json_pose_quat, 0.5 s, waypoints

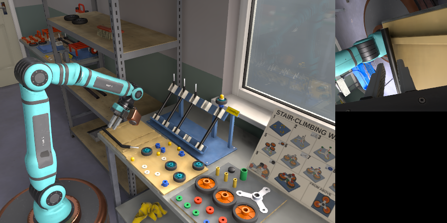R 70 414 58, -12 -67 -74, 13 72 -68, 23. Base. Camera 1237 -387 924, -60 63 -49, 74 68 -2
{"arm": {"position": [0.070, 0.414, 0.058], "rotation": [0.033, -0.082, -0.928, 0.362], "gripper": 0.023}, "base": [0.000, 0.000, 0.000]}

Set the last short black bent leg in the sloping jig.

{"arm": {"position": [0.065, 0.390, 0.030], "rotation": [0.036, -0.085, -0.930, 0.355], "gripper": 0.022}}
